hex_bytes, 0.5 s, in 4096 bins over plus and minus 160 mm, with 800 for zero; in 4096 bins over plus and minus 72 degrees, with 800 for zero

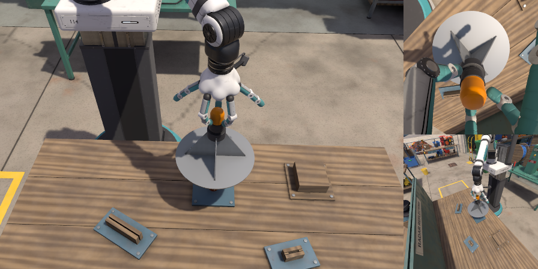R 46 620 640, 0 100 0, -8 0 -100, 50, tips 0 -33 146, 112 -36 129, 20 27 146, -19 27 146, -113 -36 129. Base. Camera 976, 1 74 67, 100 -1 0

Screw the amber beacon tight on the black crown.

8067FE7FC7FF7FD1ACAE5800800800800800800800800800800800800800800800800800800
